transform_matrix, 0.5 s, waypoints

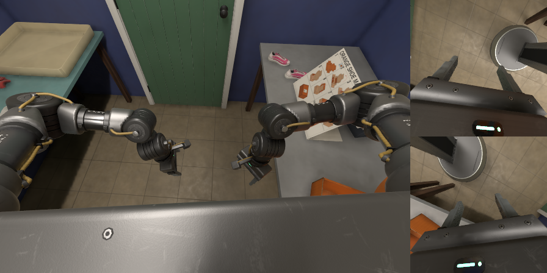R 310 -166 183, -10 14 -98, 84 55 -1, 72. L 378 98 163, 12 -22 -97, -99 -6 -11, 90. Base. Camera 116 -2 843, 48 -2 -87, -5 -100 0
right matrix: -0.537 0.837 -0.105 0.310 0.826 0.547 0.138 -0.166 0.173 -0.013 -0.985 0.183; gripper: 0.072
left matrix: 0.033 -0.992 0.121 0.378 -0.974 -0.060 -0.219 0.098 0.224 -0.110 -0.968 0.163; gripper: 0.090
base: 0.000 0.000 0.000

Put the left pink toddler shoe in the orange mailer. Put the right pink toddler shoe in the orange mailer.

right matrix: -0.537 0.837 -0.104 0.310 0.826 0.547 0.139 -0.168 0.174 -0.011 -0.985 0.183
left matrix: 0.034 -0.992 0.121 0.378 -0.974 -0.060 -0.218 0.095 0.223 -0.111 -0.968 0.163
base: 0.003 0.000 0.057
